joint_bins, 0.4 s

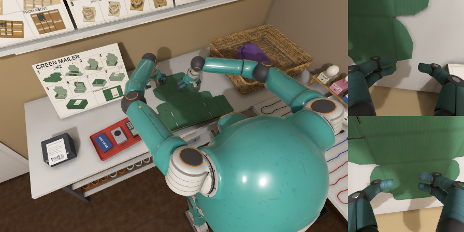R joints 79 27 -67 70 63 -76 -30, 584 -33 57, 25 5 -97, 1 100 6, 46, tips 0 -32 130, 12 31 130, -12 31 131. L joints 84 34 -72 51 84 -68 -58, 652 139 74, 19 -13 -97, 3 99 -12, 45, tips 0 32 129, 12 -31 131, -12 -31 130. Torso joints 476. Base. Camera -119 346 936, 52 -22 -83, -37 -93 2

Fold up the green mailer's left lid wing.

114 116 122 106 117 148 120 93 128 128 128 128 128 128 128 128 128 114 108 129 97 122 144 113 92 128 128 128 128 128 128 128 128 128 128 128 128 128
